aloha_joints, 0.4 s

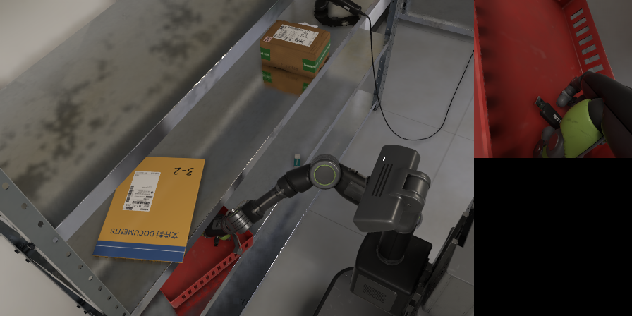R joints 116 0 44 76 -93 -39 57, 593 80 3, 7 -19 -98, 93 37 0, 22, tips 19 25 97, 20 77 97, 7 50 66, -12 46 61, -25 44 55. Torso joints 357. Camera 9 572 1363, 41 -47 -78, -83 -55 -11
[2.022, 0.006, 0.769, 1.326, -1.616, -0.677, 1.002, 0.26, 0.019, 0.025, 0.097, 0.020, 0.077, 0.097, 0.007, 0.050, 0.066, -0.012, 0.046, 0.061, -0.025, 0.044, 0.055, 0.357]

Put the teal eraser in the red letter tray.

[2.137, 0.106, 0.847, 1.393, -1.522, -0.761, 0.869, 0.32, 0.019, 0.021, 0.098, 0.019, 0.080, 0.098, 0.007, 0.050, 0.070, -0.012, 0.046, 0.063, -0.025, 0.044, 0.058, 0.358]
